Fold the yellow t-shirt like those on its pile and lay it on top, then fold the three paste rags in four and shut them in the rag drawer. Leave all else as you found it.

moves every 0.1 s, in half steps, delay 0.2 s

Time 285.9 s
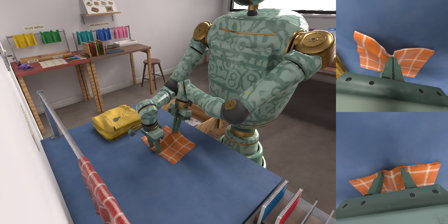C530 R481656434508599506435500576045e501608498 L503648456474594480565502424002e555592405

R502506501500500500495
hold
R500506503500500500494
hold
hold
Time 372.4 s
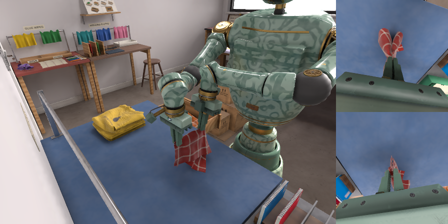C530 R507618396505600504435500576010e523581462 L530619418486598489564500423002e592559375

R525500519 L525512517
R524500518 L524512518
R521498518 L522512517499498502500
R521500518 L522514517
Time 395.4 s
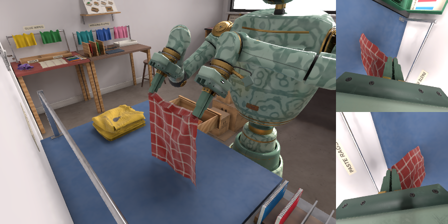C530 R484576419451578461561563548003e508588487 L518576376451578461439437451002e606545361

hold
R502498501
hold
hold
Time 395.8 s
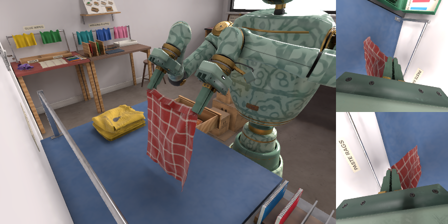C530 R484574418450577460560564547003e508587486 L517575375450577460440436452002e607545361

hold
hold
hold
hold
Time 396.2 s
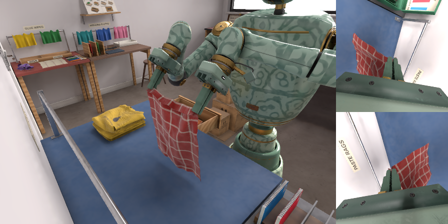C530 R484574418450577460560564547003e508587486 L517575375450577460440436452002e607545361

hold
hold
hold
hold
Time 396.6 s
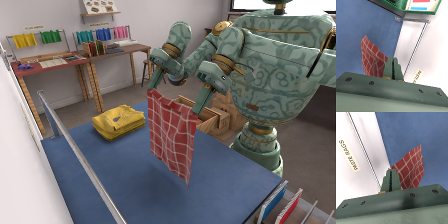C530 R484574418450577460560564547003e508587486 L517575375450577460440436452002e607545361

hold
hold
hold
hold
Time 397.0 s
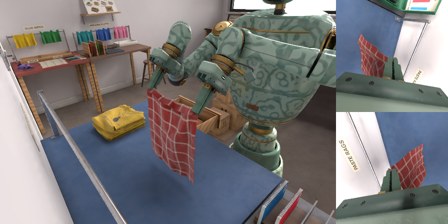C530 R484574418450577460560564547003e508587486 L517575375450577460440436452002e607545361

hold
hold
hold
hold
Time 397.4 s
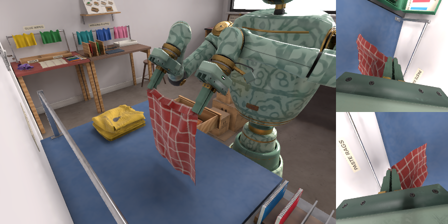C530 R484574418450577460560564547003e508587486 L517575375450577460440436452002e607545361

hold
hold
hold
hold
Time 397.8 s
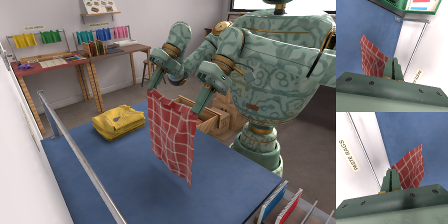C530 R484574418450577460560564547003e508587486 L517575375450577460440436452002e607545361

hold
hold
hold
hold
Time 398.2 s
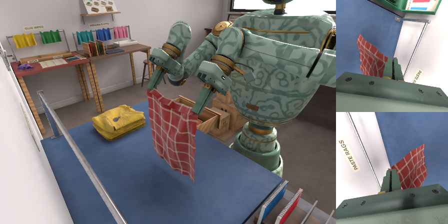C530 R484574418450577460560564547003e508587486 L517575375450577460440436452002e607545361

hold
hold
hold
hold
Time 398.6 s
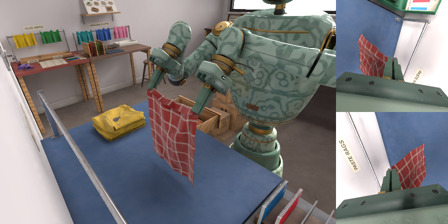C530 R484574418450577460560564547003e508587486 L517575375450577460440436452002e607545361

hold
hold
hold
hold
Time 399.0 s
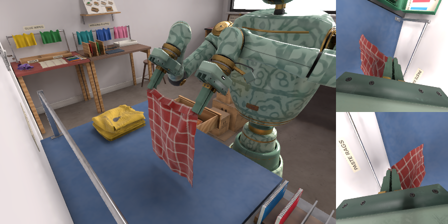C530 R484574418450577460560564547003e508587486 L517575375450577460440436452002e607545361

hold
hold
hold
R515508510501500498500 L514508512501500498500
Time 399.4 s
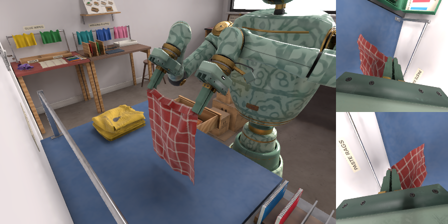C530 R484574418450577460560564547003e508587486 L517575375450577460440436452002e607545361

R527518521 L526518522
R533522526501500498500 L530520526501500496500
R531524525503500497500e487500534 L531520525
R528524522504500495500e485494535 L530522523503500497500
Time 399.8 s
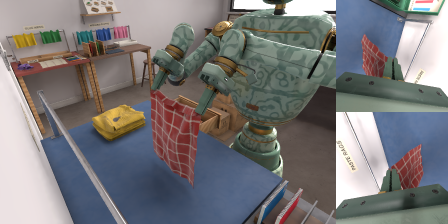C530 R488578422450577460561563548003e507589491 L522578379451578461439437452002e608545360

R530524523e487496534 L530524523503500497500
R530526523503500497500e489498531 L529524525504500495500
R528528522504500495500 L529528525504500495500
R527528521504500495500 L528528522502500494500
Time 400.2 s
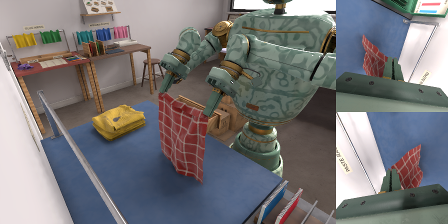C530 R496584427452580463562561549003e504588498 L529584385453580463437440450002e610547359

R528528522504500495500 L528528519502500494500
R528528522504500495500 L528528522504500495500
R527528521504500495500 L527530524504500495500
R527528521504500495500 L527530521504500495500
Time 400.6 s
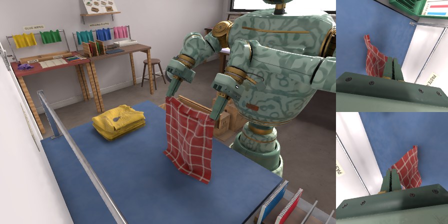C530 R501590432455582465564557551003e504590503 L535590389456582465436443449002e611548358

R527530521504500495500 L527530521504500495500
R527530521502500494500 L527530521504500495500
R527530521502500494500 L527532521502500494500
R527530521505500494500 L528530522502500494500
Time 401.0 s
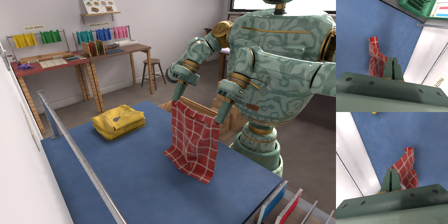C530 R507597436458584467566554552003e505593508 L540597394458585467434447447002e612551358

R527532521507500492500 L528530522505500494500
R527532521507500492500 L527532521507500492500
R528530522507500492500 L527530521508500491500
R528530522508500491500 L527530524508500491500
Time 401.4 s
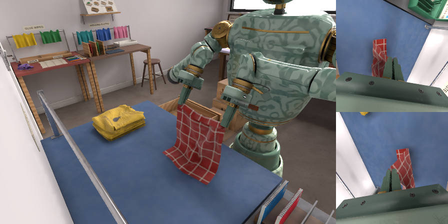C530 R513604441462588470569548554003e507595512 L546604398462588470431452446002e612554358

R527532521508500491500 L528532522508500491500
R527532521506500490500 L528532522506500490500
R528532522506500490500 L528532522506500490500
R527532521508500491500 L526530522508500491500
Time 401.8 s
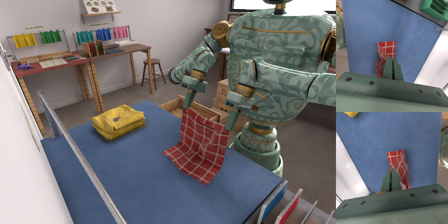C530 R519611446468592475572540557003e509598515 L553611403469592475428460443002e612557358

R527532521508500491500 L526530522508500491500
R527532521508500491500 L527532521508500491500
R524530521508500491500 L525530519508500491500
R515518513 L516518512
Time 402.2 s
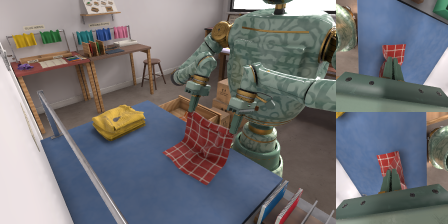C530 R525618450475595480574532559002e512601519 L558618408475595480426468441002e612561359

hold
hold
hold
hold
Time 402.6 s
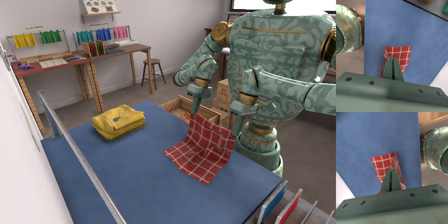C530 R527620452477596482575529559002e513602520 L560621409477596482425471440002e613562359

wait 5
R500500500 L498500499
R490506494503498497500 L490506494503500497500
R479512487504498495500 L481512486504498495500
R473514485504498495500 L478516483504498495500
R473516485504498495500e508508494 L478516483505498497500
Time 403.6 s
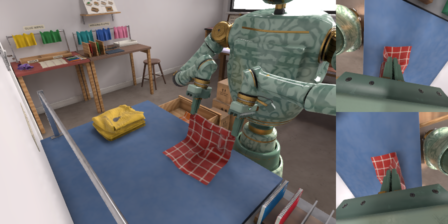C530 R524622450479596484575527560002e515604519 L558622408479596483425473439002e613563359

R476516485504498495500e507506492 L478516483505498497500
R476514485504498495500 L478516483504498495500
R476516485504498495500 L479516484504498495500
R476518485504498495500 L479516484504498495500
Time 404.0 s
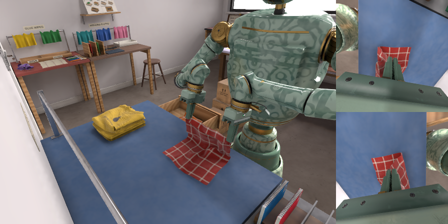C530 R519625447483598486575522562002e516605517 L554626404483598486425478438002e613566360

R478518486504498495500 L479518484504500495500
R479518484502500494500 L482520484503500497500
R479520484503500497500 L482520484504500498500
R479520484503500497500 L480520483504500498500
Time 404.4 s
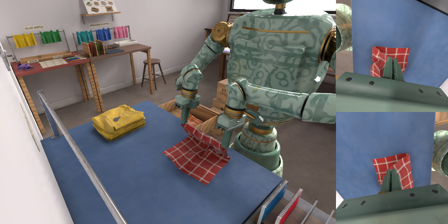C530 R513630443487599490575516564002e519607514 L548631400487599489425483436002e612568361

R479522484503500497500 L482520484504500495500
R479522487503500497500 L483522486
R481522486503500497500 L482522484503500497500
R481522486503500497500 L482522484504500495500
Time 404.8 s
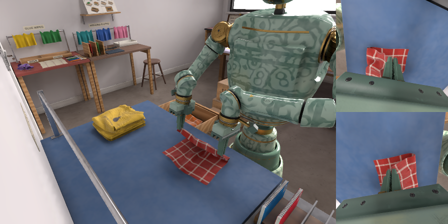C530 R509634440490599492575513564002e521609510 L545635397490599492424487436002e611571363

R481524486503500497500 L483522486504500495500
R481524486504500495500 L482524484503500497500
R478524486503500497500e515506473 L480524483503500497500
R479524484503500497500e523510470 L479524484503500497500
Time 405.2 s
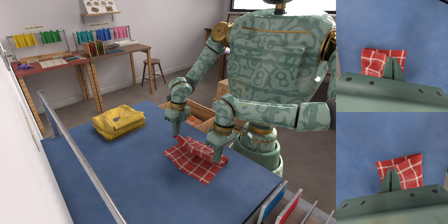C530 R505640436493600494576509565002e523609505 L540640394493600495424491436002e608574366

R482526487503500497500e525510469 L483526486501500498500
R485526490503500497500e526510470 L486526488503500497500
R492528493503500497500e527510475 L492526493503500497500
R500528500504500495500e522508484 L498528499503500497500
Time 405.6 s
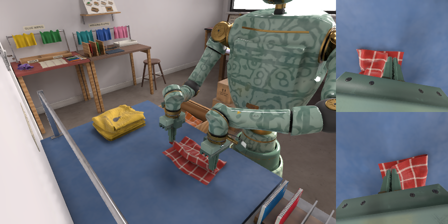C530 R499647433497600497576505565002e528611498 L536647390496600497424495436002e605577370

R508530507504500495500e517508496 L508530507504498495500
R514528512503500497500 L514528512504498495500
R511516509501500498500 L511516509
hold
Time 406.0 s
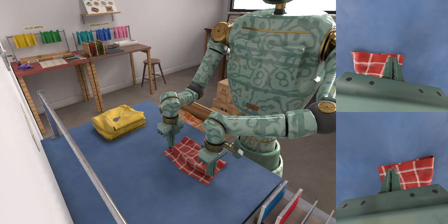C530 R500653433500600499576501565002e533613497 L537653390499600500424499435002e605580372

hold
R500500500 L500500500
R502496501 L502496501
R505480504 L507480504
R508464507499500502500 L512464505499502502500
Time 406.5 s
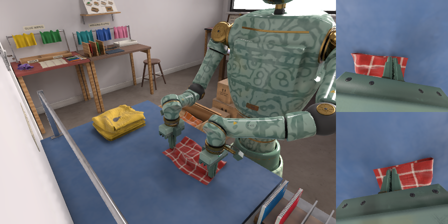C530 R501654434500600499576500565002e533614497 L537654391500600500424500435002e605581372

R511460509499500504500 L513460506497502503500
R512460511499500504500 L515460510497500503500
R514462512497502503500 L518462510497500503500
R517462514497502503500 L518462513497500503500
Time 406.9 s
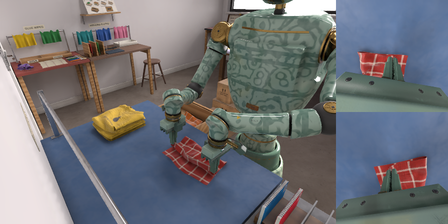C530 R503646436497600498576503565002e529613501 L540647392498600498424497436002e608577368

R518464516497500503500 L521464516496500505500
R520464517496500505500 L522464517496500505500
R524464518496500505500 L524466518496500502500
R524466518496500505500 L524468521496500502500
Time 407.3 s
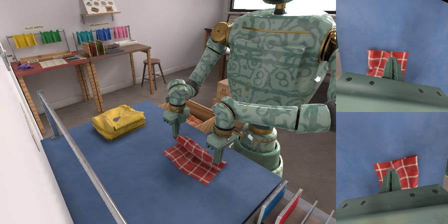C530 R506638439494600496576507564002e526611506 L544639395494600495424492436002e611572364

R524472518496500505500 L526472522496500505500
R525474519496500505500 L526474522496500505500
R528478522496500505500 L528478522496500505500
R528482522496500505500 L530480523495500506500
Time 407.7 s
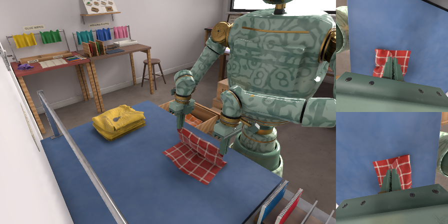C530 R512631443490599492576513564003e522610512 L549632400490599492424488436002e613569361

R530484523495500506500 L531482525495500506500e508498494
R530484523495500506500 L533486526495500506500e507500495
R533486523496500507500 L533490526495500506500
R531492525496500507500 L533492526495500506500
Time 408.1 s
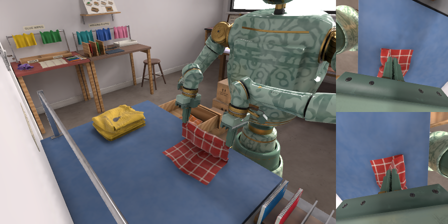C530 R519627449485598488575520563003e521609518 L557627406485598488425481437002e615567360

R531502525496500505500 L533502526496500505500
R530512523497500503500 L533512526497500503500
R524520518 L527520521499500502500
R514520512 L517520514
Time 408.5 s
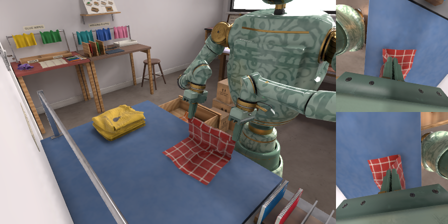C530 R525627454481597485574524563003e522610524 L563627411481597485426476437002e615568360

R498514499503500497500 L498514499503500497500
R483508486504500495500 L482508484505500494500
R469506475505500494500e490494475 L469506475505500494500
R460504470504500493500e487492470 L462504470505500494500
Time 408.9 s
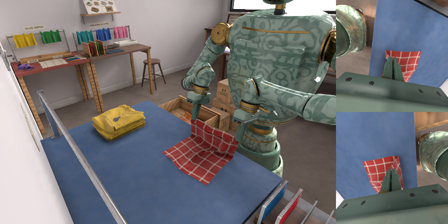C530 R527630455482597486574523563003e526612524 L565631412482597486426477437002e615570360

R460502470504500493500e491496468 L462504470505500494500
R464504471505500494500e494498468 L462504470504500495500
R465508473504500495500e497498470 L467508474504500495500
R470514477504500495500 L470512477504500495500
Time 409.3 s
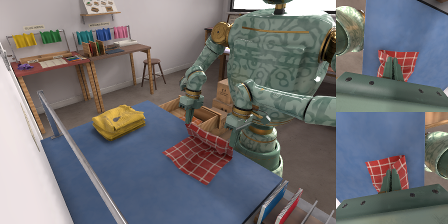C530 R517632447488599491576515564003e523610517 L556633405488599490425485436002e615570361

R472518478504500495500 L470518479504500495500
R472520478502500494500 L472520478504500495500
R473522479502500494500 L472520478504500495500
R473522479503500497500 L473522479504500495500
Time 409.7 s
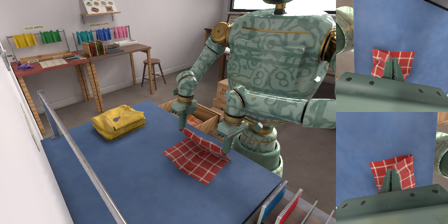C530 R511635443492599494576510564002e524611510 L550636400492599493424490436002e612572362

R473524479503500497500 L475524481504500495500
R475524481504500495500 L475524481503500497500
R475526481503500497500 L476526479503500497500
R475526481503500497500 L476526479503500497500
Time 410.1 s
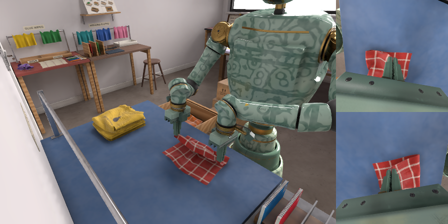C530 R504642437497600497576504565002e526611503 L543642395497600497424496436002e609574366

R479530482503500497500 L476528482504500498500
R482532484503500497500 L481532486503500497500
R488536492 L489536491501500498500
R496536499502500501500e527510484 L495536496
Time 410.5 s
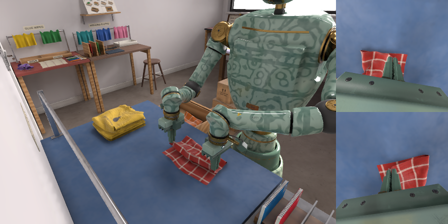C530 R500648433500600499576501565003e529611496 L538648391500600500423499436002e605578370

R500522500502500501500e520508489 L500522500500500500500
hold
R502500501500500500500 L500500500
R502500501
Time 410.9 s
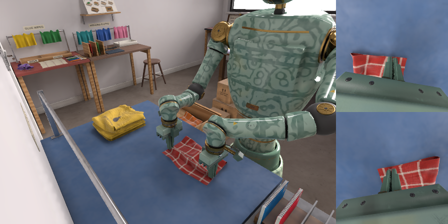C530 R498654432500600500576500565003e532612494 L537654390500600500423500436002e605580372

hold
hold
R500502500 L502504501
R500506500 L502508501
R500508500 L502512501
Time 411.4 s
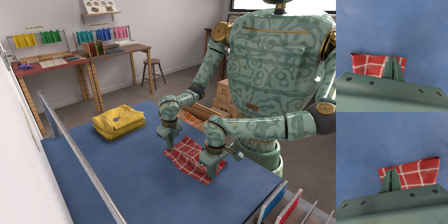C530 R498654432500600500576500565003e533613494 L537654390500600500423500436002e605581372

R500508500 L502514501
hold
hold
hold
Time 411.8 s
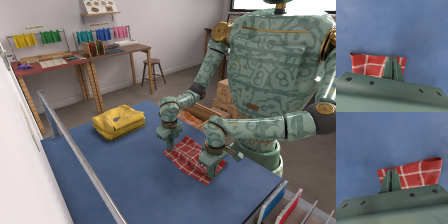C530 R498656432500600500576500565003e534613494 L537655390499600500423500436002e605581373

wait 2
R500500500 L505508497
L505506497
R500502500 L504504498
R500502500
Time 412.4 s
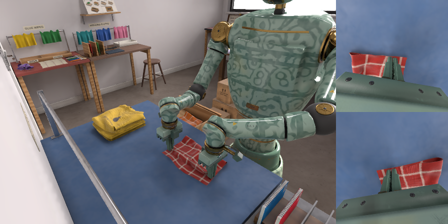C530 R498656432500600500576500565003e534613494 L537655390500600500423500436002e605581372

R500502500 L503504503
R500502500 L503502503
hold
hold
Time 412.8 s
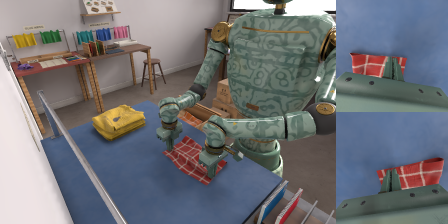C530 R498656432500600500576500565003e534613494 L537654390500600500423500436002e605581372

R500502500500500500510 L500504500500500500510
R498502499500500500507 L498502499500500500507
R495500496500500500513 L495500496500500500505
R494500495 L494498495
R495502496500500500520 L494500495500500500512
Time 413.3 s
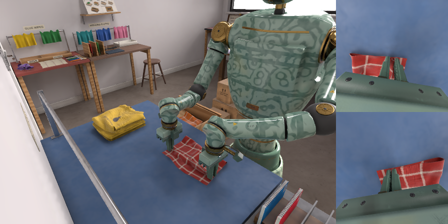C530 R498656432500600500576500565003e534613493 L537655390500600500423500436010e605581373

R495500496 L495500496
R495500496500500500506 L495500496500500500506
R494502495 L494500495
R494502495500500500506 L494502495500500500506
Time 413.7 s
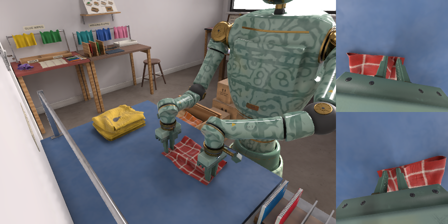C530 R497656431500600500576500565028e533612492 L535655389500600500423500436028e604581373

R494500498 L494502498
R494500498500500500505 L494502498500500500504
R495502496 L495502496
R497502497
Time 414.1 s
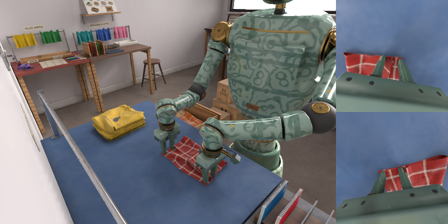C530 R495656430500600501576499565039e533611490 L534655388500600500423500436038e602581374

L498500499
hold
L500500500
hold
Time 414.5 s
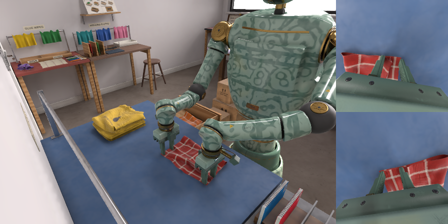C530 R495656430500600501576499565039e533611490 L534656387500600500423500436038e602581375

R500500500 L500498500
R500492500 L500490500
R500482500 L500480500
R500476500e501498496 L503476500
R502476501e502500494 L502476501
R503478500 L502478501
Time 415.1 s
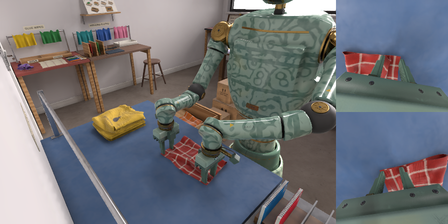C530 R495654430500600501576500565039e532611490 L534653387500600500423500436038e603579373

R500478500 L500478500
R500486500 L500486500
hold
hold
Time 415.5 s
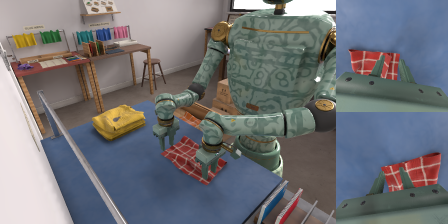C530 R495649429500600500576500565039e531610490 L534648387500600500423500436038e603577372

hold
R497482497500486500500 L508486509499486502500
R495466493500472500500 L515470516498470506500
R497464492500466497500 L517468517496466507500
